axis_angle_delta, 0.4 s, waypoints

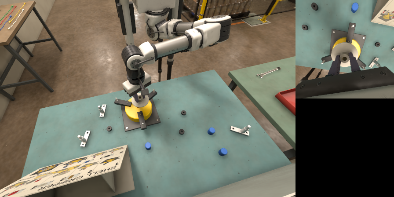R 621 -195 177, 1 1 -100, 41 -91 0, 27. Base. Camera 998 -224 679, -58 10 -81, 24 97 -5

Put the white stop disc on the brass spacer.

position: -3.1 -1.4 -1.1; rotation: -0.57 0.82 -0.02 0.8; gripper: 0.0
base: 0.0 0.0 0.0
